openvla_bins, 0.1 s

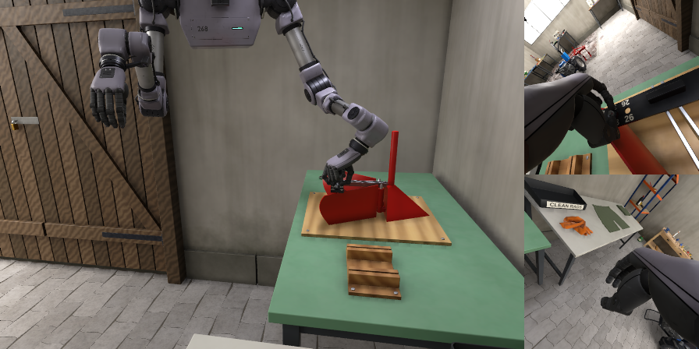R -363 -137 904, 2 96 29, 15 28 -95, 27, tips 15 26 125, 22 68 126, 5 68 125, -13 68 121, -33 69 109. L 252 41 1179, 3 96 29, 100 -3 0, 4, tips 15 -33 108, 22 -58 110, 5 -45 62, -12 -43 56, -28 -40 51. Base. Camera 516, -3 -96 -29

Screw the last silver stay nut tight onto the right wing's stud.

128 128 128 128 128 128 73 128 128 128 128 128 128 128 128 128 128 128 128 128 128 128 128 128 128 128 135 130 0 128 128 128 128 128 128 128 128 128 128 128 128 128 128 128 128 128 128
